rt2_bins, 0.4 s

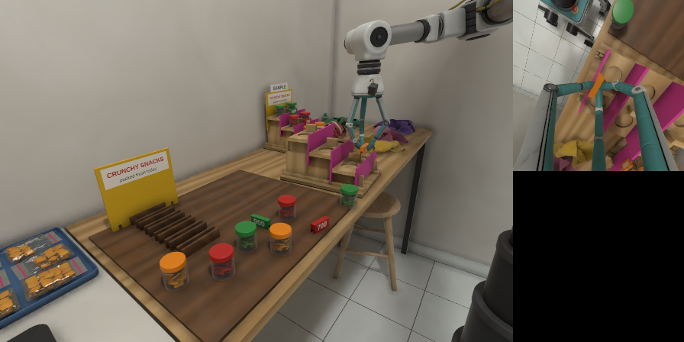R 384 -256 129, -2 0 -100, 100 -2 -2, 6, tips 0 -16 199, 7 4 198, -3 4 199. Base. Camera 112 537 370, 62 -70 -36, -76 -65 -6

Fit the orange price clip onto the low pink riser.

0 127 122 123 128 128 133 248 128 128 128 128 128 128 128 128 128 128 128 128
